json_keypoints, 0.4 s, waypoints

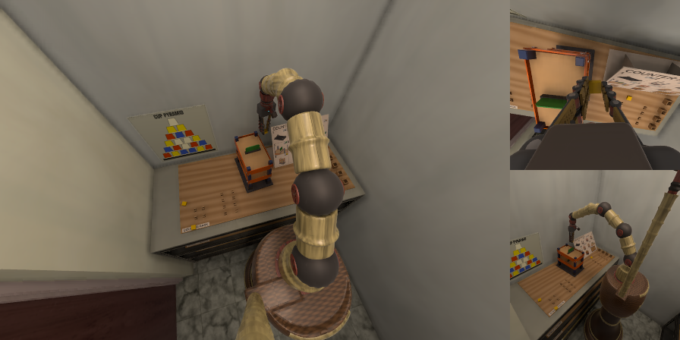R 752 -83 317, 0 0 -100, 24 -97 0, 25. Base. Camera 48 172 1054, 51 -14 -85, -26 -96 0
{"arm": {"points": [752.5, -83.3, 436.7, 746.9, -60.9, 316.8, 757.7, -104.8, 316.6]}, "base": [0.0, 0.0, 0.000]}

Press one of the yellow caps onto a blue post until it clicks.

{"arm": {"points": [792.6, -39.3, 436.0, 791.6, -28.4, 316.0, 793.2, -48.3, 315.9]}, "base": [0.1, 0.1, 0.000]}
